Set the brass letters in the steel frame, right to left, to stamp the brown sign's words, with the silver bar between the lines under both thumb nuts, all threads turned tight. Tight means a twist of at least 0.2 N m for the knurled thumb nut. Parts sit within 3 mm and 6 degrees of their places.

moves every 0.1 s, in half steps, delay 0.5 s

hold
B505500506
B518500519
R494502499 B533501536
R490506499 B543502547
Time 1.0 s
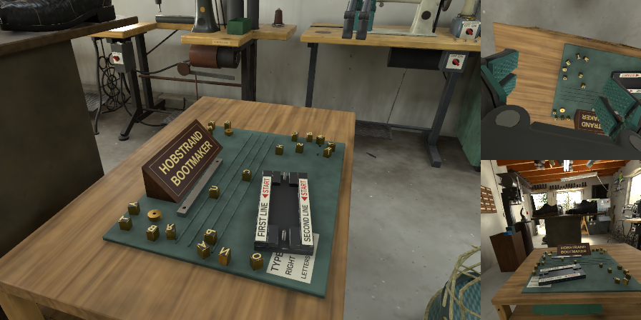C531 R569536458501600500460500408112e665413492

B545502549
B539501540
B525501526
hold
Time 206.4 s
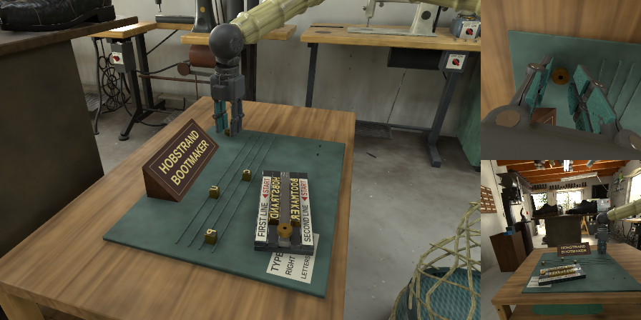C531 R491599465501600500588499452034e584503531

hold
hold
R500482500e503496503
R501464498e505488504
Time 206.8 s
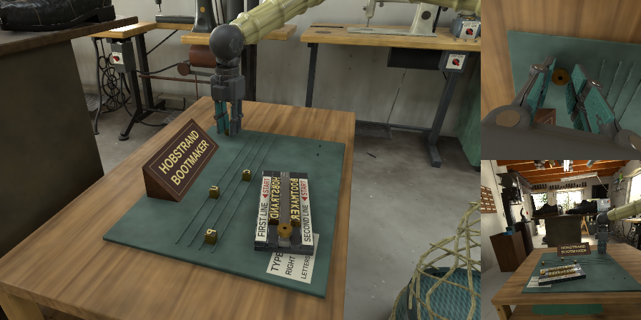C531 R491599466501600500588499452023e584503531

R505456491500490500500e507484504
R510458478500474500500
R519464462500450500500
R528470443500426500500e496490493
R537482427500406500500e494500492
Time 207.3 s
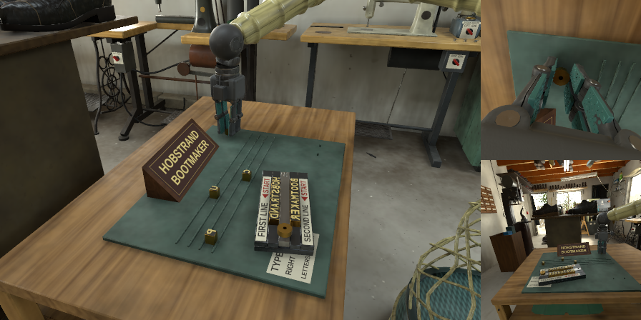C531 R491598466501600500588499452023e584503532

R541490420498392499500e487504486
R546496417499386498500e486504484
R546498415500386500500e481506478
R546500415500386500500e480508476
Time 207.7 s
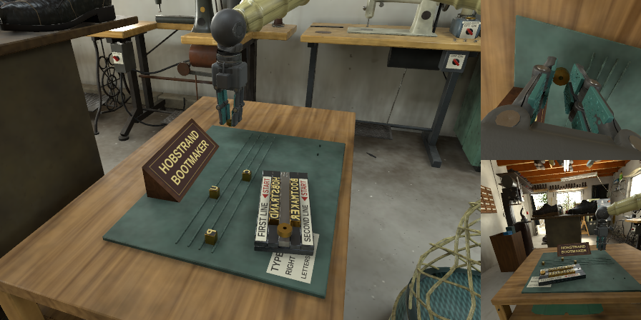C531 R493589461501600500596499470023e585499531

R544500415498388499500e478508473
R544500415499386498500e475508468
R544500417500386500500e474508466
R544500417498388499500e475508464
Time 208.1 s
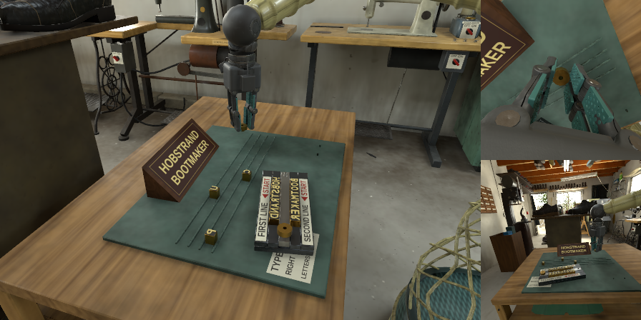C531 R503587442501600500584499554023e582499528

R543504418499390498500e473512462
R541508426499398498500e475516464
R534510437498414499500e478512467
R525510455500440500500e484508475
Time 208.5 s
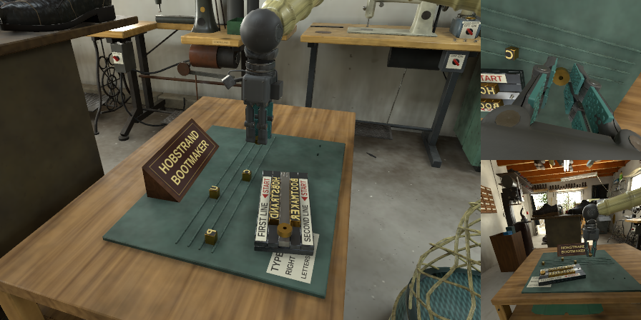C531 R513587424501600500514499599023e577501521

R514508473500462500500e490510485
R505504489500482500500
hold
R501500498498500499500
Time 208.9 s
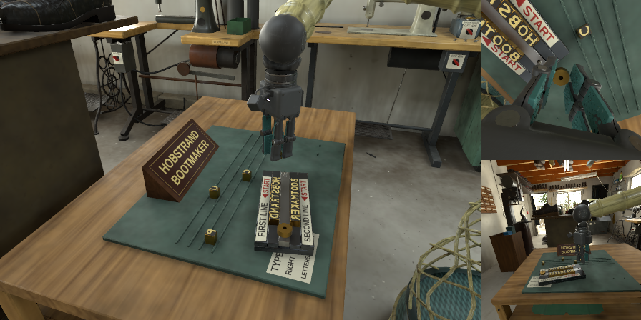C531 R522588408501600500440501580023e571503513

hold
R500500500
R499502502
R500506500
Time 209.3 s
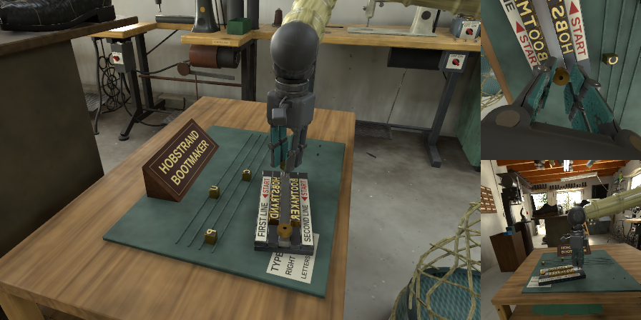C531 R525589403501600501422500563023e570504511

R500506500
R500504500
R500504500499500502500
R500506500
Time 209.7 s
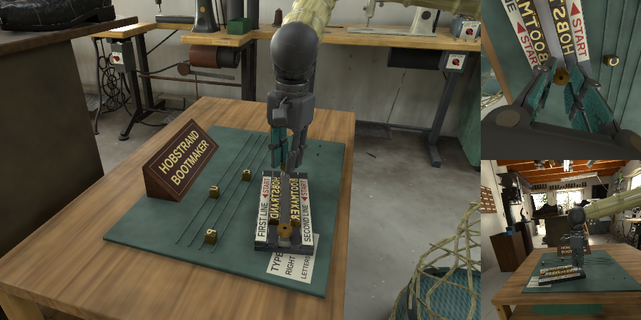C531 R525589402501600500422501563023e570504511

R500506500
R500508500
hold
hold
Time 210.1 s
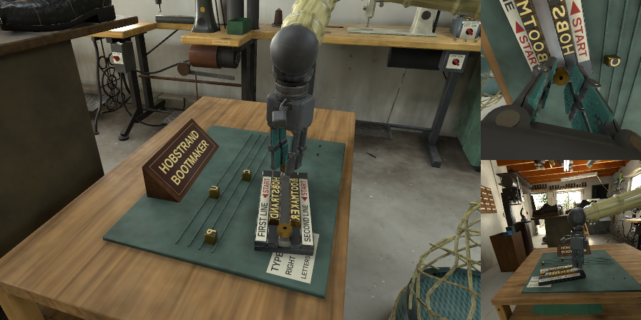C531 R525591403501600500422501563023e570505511

R501500498500542500500e499500498
R501500498500586500500e499498498
R501500498500602500500
R501500498501602498500e499490496
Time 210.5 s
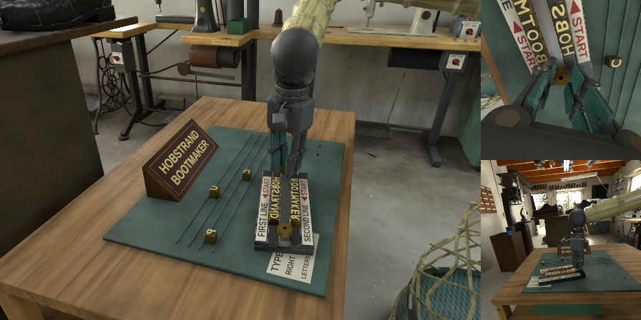C531 R525592403500600499422501563023e570505511

R500500500499602498500e501496498
R500502500496604499500e504498507
R500502500494604500500e506500510
R500502500488606497500
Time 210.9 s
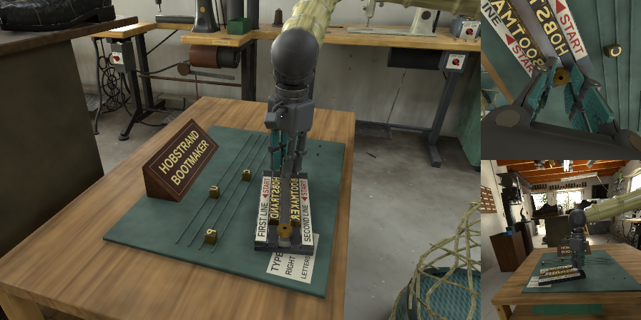C531 R525592403500600499445500584023e570505511

R500502500483604495500e516512531
R499504502483588493500
R500504500486570492500e513514526
R500504500488560492500
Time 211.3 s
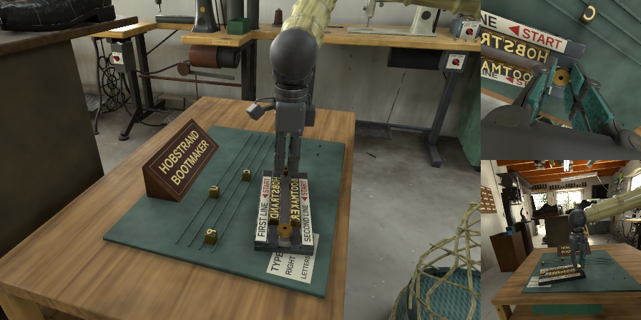C531 R525592403500600498528502596023e570503511

R500504500488560492500e513512522
R500506500485576488500
R500506500482594481500e517512528
R500506500484600477500e515512523
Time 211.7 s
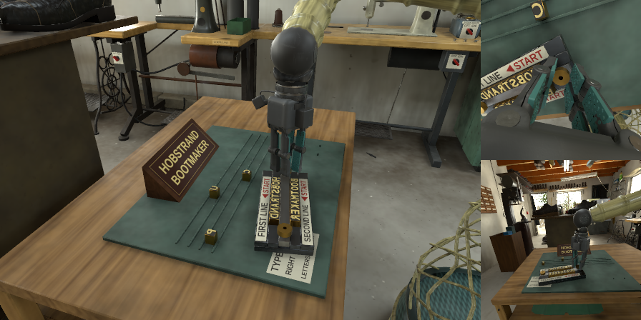C531 R525592403500599487583507555023e573505517

R500504500487600473500e512506518
R500504500491600473500e506496508
R500502500495598472500e502488501
R500502500496598470500e501484498
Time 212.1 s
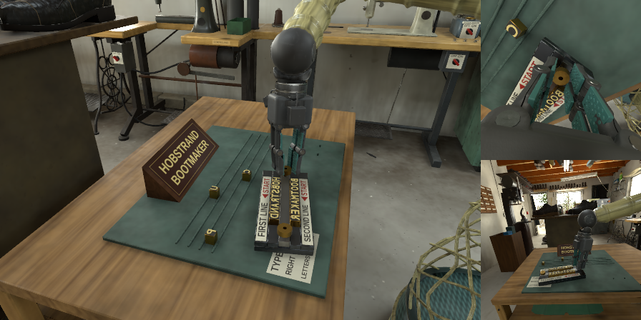C531 R525592403498598479599504513023e576506521

R500502500496598470500e499486496
R500502500496598470500e499486496
R500502500496598470500e499484496
R500502500496598470500e499484496
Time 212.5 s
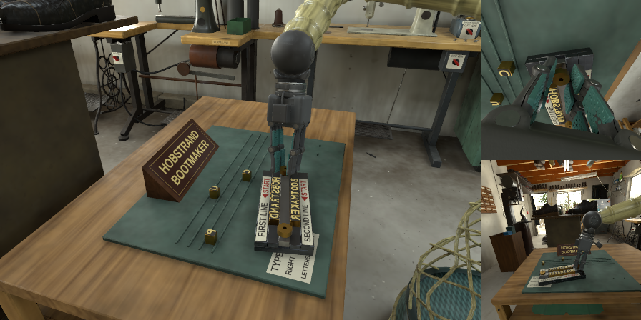C531 R525593404497596471575483436024e578506525

R500502500496598468500
R500500500496598468500e498480491
R500500500498600470500e500482494
R500500500498600470500
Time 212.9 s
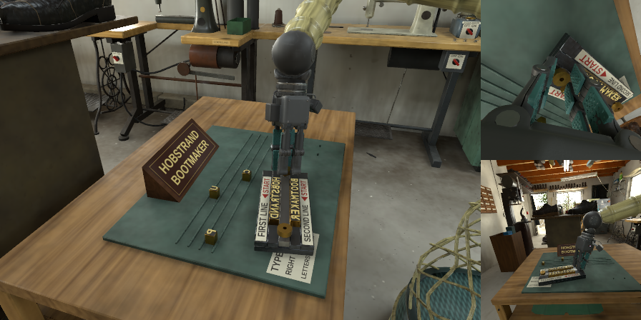C531 R525593404497596471517472406024e578503524

R500500500496598470500e499474489
R500500500498598470500e499474489
R502498501498598470500
R502498501498572477500e500478492
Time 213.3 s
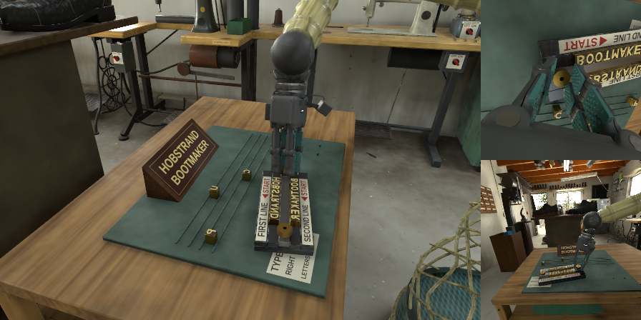C531 R525593404498596471436476427024e578498522

R500498500499534487500
hold
hold
R500500500501458513510
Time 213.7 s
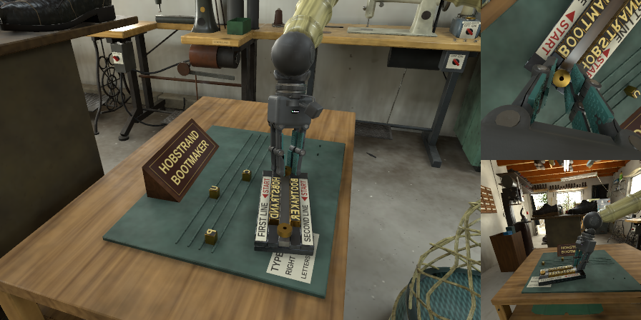C531 R525594404497596471401493490024e578492519

R502500501503416526500e503524513
R502498501504400530500
R500500500504400530500e501530513
R499500498502402530500
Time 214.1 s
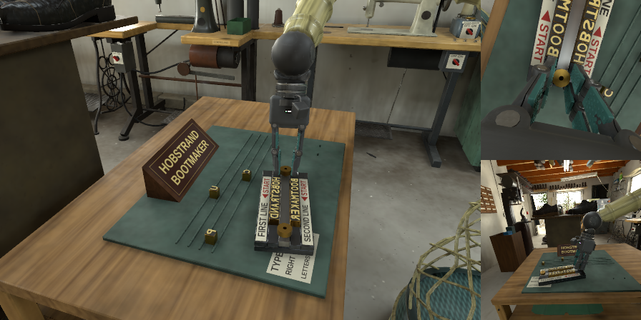C531 R525594404497596471401502514024e578491519

R500502500502402530500e501528511
R500500500504402530500e501528511
R500500500504402530500
R500500500504402530500e501516504
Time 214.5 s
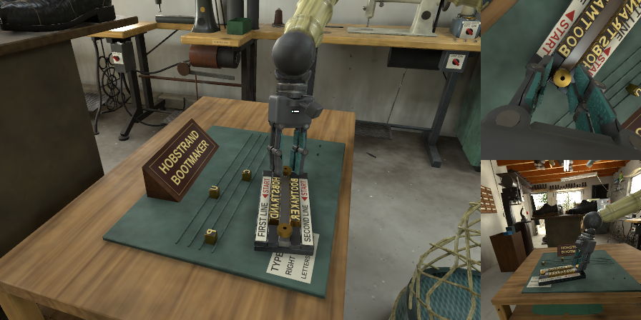C531 R525593404497596471411484458034e578496521

R501500498504402530500e500524506
R501500498502402530500
R498498499502402530500e501516504
R500500500504402530500e501520504
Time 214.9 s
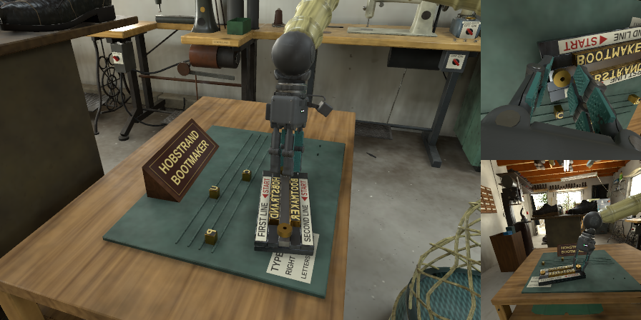C531 R525594404497596471458472413034e578501523

R500500500504402530500
R501500498504402530500e499516502
R501500498504404530500
R500500500504402530500e501518504
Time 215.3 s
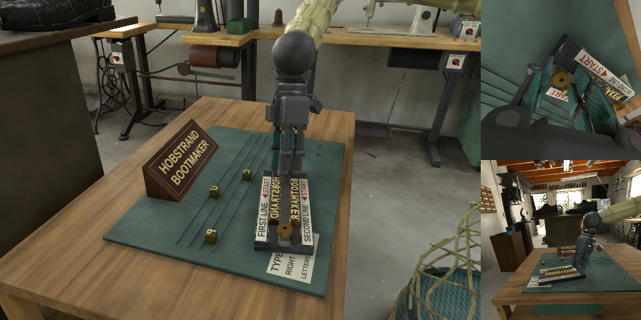C531 R525593404497595470542474413034e578505525

R500500500504402530500
R502500501504402530500e501514502
R500500500504402530500e501514502
R500500500503402528500e501518504
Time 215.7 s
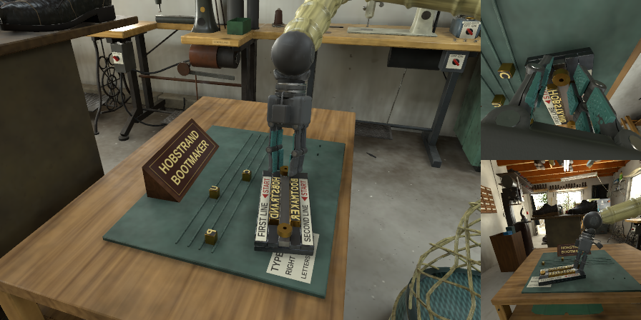C531 R525593403497596471593492464034e578509525

R500498500502402530500
R501500498504402530500e501512504
R501502498504402530500
R500500500504404530500e503512505
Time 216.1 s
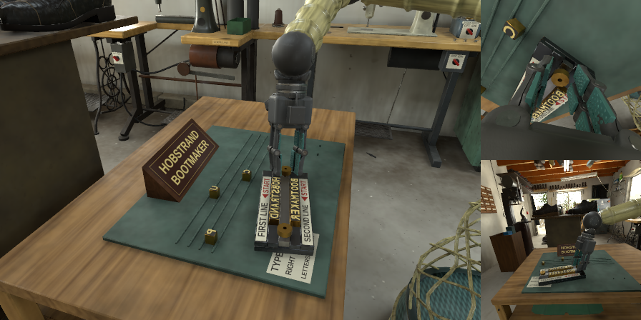C531 R525593404497596471592514536034e579512526

R502500501504404530500
R502500501504402530500e503512505
R499498498502402530500
R501502498503402528500e500510500
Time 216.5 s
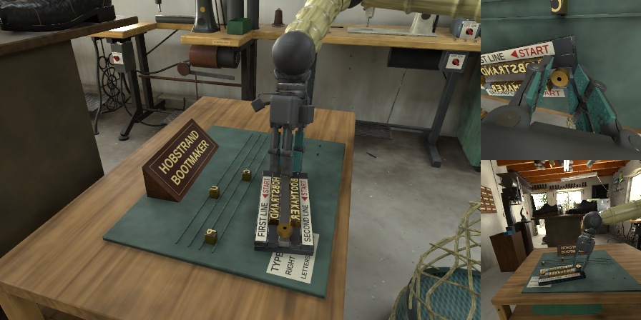C531 R525593404497596471548527583034e579514526

R500500500503414526500e500510500
R500498500502450515500
R500498500501496502488
R501502498500548485500e499496498
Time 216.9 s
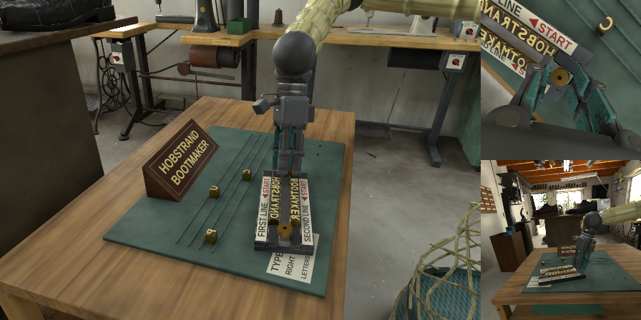C531 R525593404497596471466526590034e579516527

R501500498497584474500e499498498
R500500500496598470500
R500500500496600470500e500490500
R500500500496598470500e500498500
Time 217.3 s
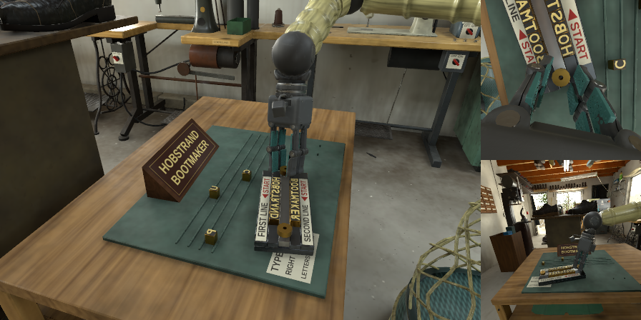C531 R525593404497595470424517563034e579517527

R500500500496598470500
R500500500496600470500e500492500
R500500500496600470500
R500498500496600470500e501488498
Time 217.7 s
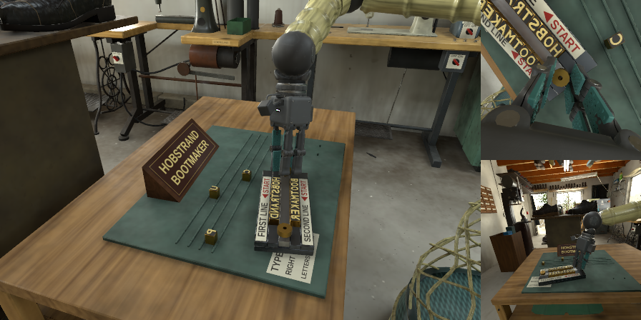C531 R525593404497596471477528593024e579515527

R500498500496598468500e499488496
R500498500496598468500e499492498
R500498500498600470500e499486498
R500498500498600470500
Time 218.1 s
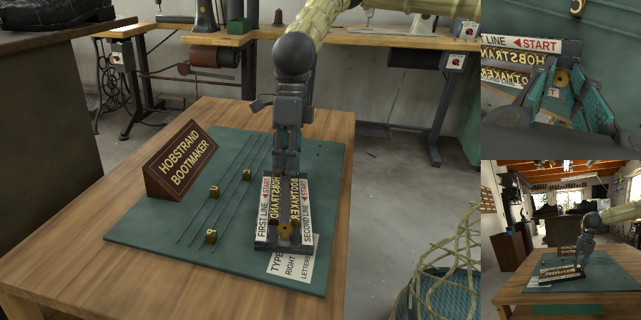C531 R525594403497596471552527581024e579513526

R500498500496598470500e499484496
R500500500496598470500e501488498
R500500500496600470500e499488496
R502500501496600468500e499486496
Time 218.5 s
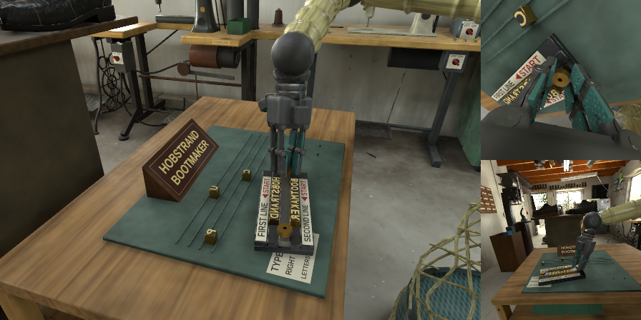C531 R525594404497595470597510523024e579511526

R500500500496598468500e499488498
R500500500496598470500e499484496
R500500500496600470500e499484496
R500500500496600470500
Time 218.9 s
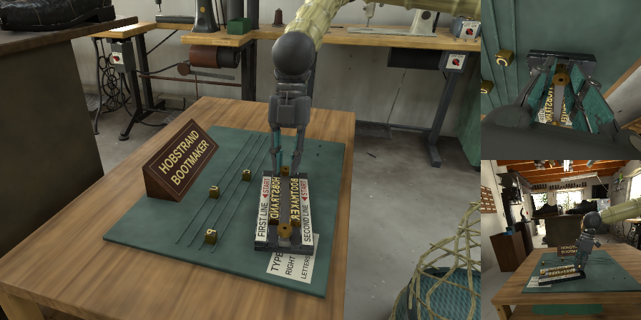C531 R525594404497595470587488452024e578508525

R500500500496598470500e500478494
R500500500496598470500e500482494
R500498500496600468500e499486496
R502498501496598468500
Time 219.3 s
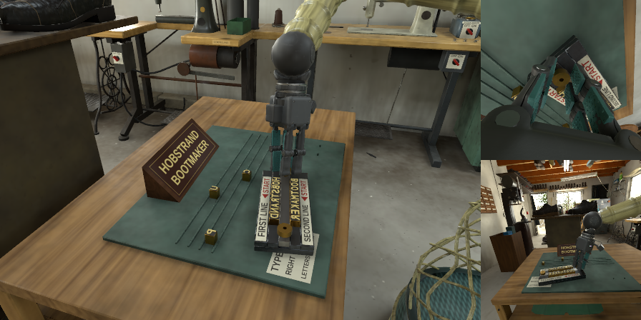C531 R525594404497596471528473408024e578504524

R502498501498598470500e499472489
R502498501498598470500e500476492
R502498501496598470500
R502498501496598470500e499470487
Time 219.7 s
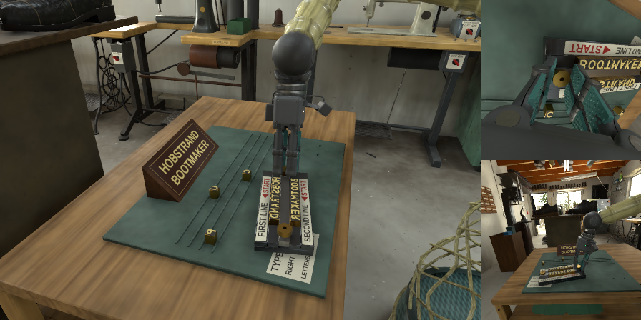C531 R525594404497595470453472416024e578500523

R502500501497584472500
R502500501500546485500e500486494
R502500501501514496500
hold
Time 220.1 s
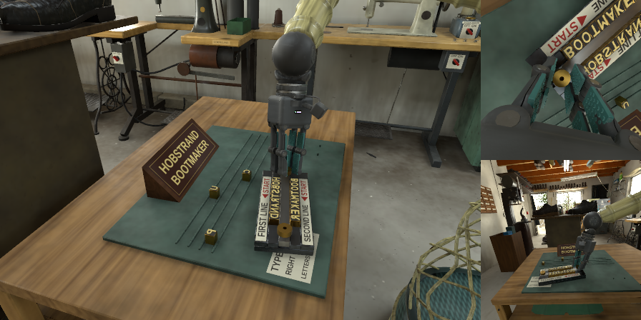C531 R525594404497596471405488472024e578494521

hold
R502500501501456511511e500514506
R502500501504416524500e501528513
R500500500504400530500
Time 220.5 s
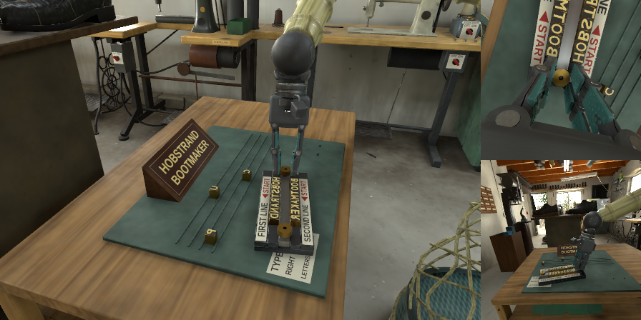C531 R525594404497596471402503520023e578491519

R500500500504398532500e501526511
R501500498504398532500e501534513
R500502500504400530500
R500500500504400530500e500520506
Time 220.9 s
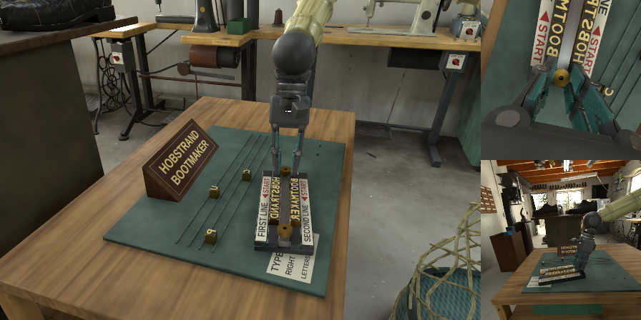C531 R525594404497596471400500508027e578492519

R500500500504398530500e502524509
R500500500504398530500e502524509
R498500499504400530500
R501500498504400530500e500522506
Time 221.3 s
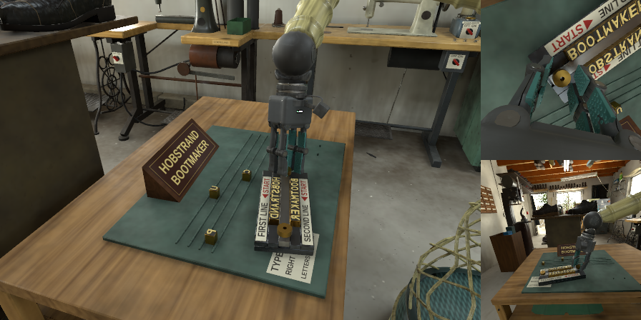C531 R525594404497596471424479438034e578498522

R501498498504400530500
R500500500502400530500e501518504
R498500499502400530500e502520507
R500500500504398532500e501520504
